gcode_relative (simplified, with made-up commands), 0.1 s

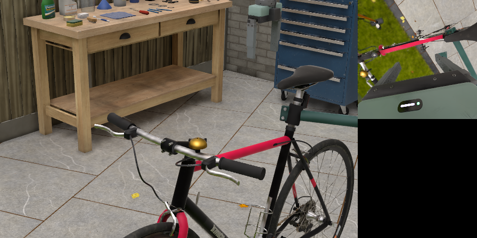R 779 112 1271, 0 0 -100, 0 100 0, 110. Base. Camera 1813 -1379 1736, -64 68 -36, 73 68 1

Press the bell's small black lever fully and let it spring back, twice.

M100 (base) 10.7 -18.3 0.1
